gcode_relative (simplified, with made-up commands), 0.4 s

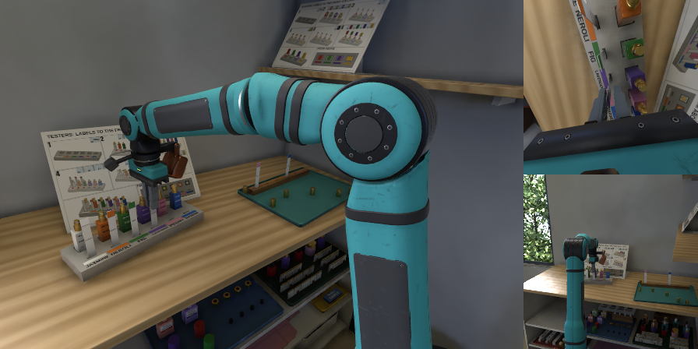R 633 373 108, 1 0 -100, 84 54 0, 13. Camera -93 339 488, 86 -34 -38, -35 -94 5

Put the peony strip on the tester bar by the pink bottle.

G91 G1 X20.3 Y-41.2 Z68.9 A0.3 B0.3 C-0.8 S32.5
